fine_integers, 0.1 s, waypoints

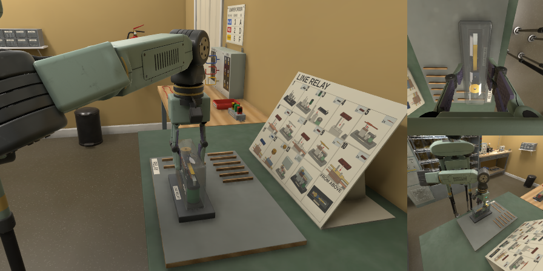R 633 102 969, 0 1 -100, -96 -29 0, 43. Base. Camera 696 -510 1266, -5 93 -37, 100 5 1
63268,10227,96868,-25119,18718,87,4318,0,0,0

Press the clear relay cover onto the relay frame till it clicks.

63250,10271,95655,-25121,18711,63,3342,22,25,0
